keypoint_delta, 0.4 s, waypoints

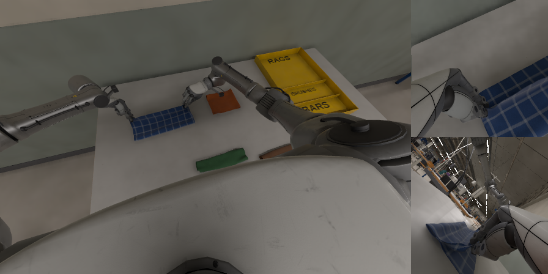R -108 606 493, -64 74 -21, -55 -63 -55, 0, tips 17 42 135, 27 55 136, 8 51 136, -11 47 60. L -391 606 400, 35 85 -40, 28 -50 -82, 0, tips 17 -42 136, 27 -52 135, 8 -53 136, -11 -47 60. Base. Camera 1461, 0 90 43, 100 0 0

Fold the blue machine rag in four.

R495513511504502499502502501t503522492i496490496m498491495r500499500 L495520516505489484506492483t503478492i496510497m498509495r500501500 B500500500
